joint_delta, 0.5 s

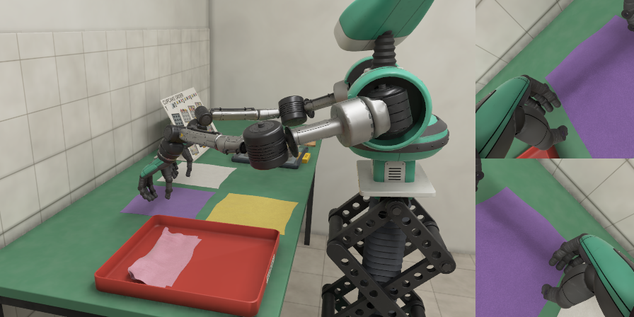R joints 69 16 -61 56 46 -65 29, 663 -85 75, -14 1 -99, 98 13 -13, 32, tips 15 23 124, 21 70 126, 4 70 125, -12 70 122, -28 72 109. L joints 78 24 -79 61 60 -59 35, 658 114 75, -14 -2 -99, -98 11 14, 32, tips 15 -24 124, 21 -70 126, 4 -70 125, -13 -70 122, -27 -72 109. Torso joints 278. Base. Camera 159 1250 585, 21 -93 -30, -97 -22 2

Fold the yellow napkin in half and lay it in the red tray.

R490505498500489524501511t500492500i500508500m500508500r500509500l500509500 L492490496490482522509511t500508500i500491500m500492500r500491500l500491500 B500500500
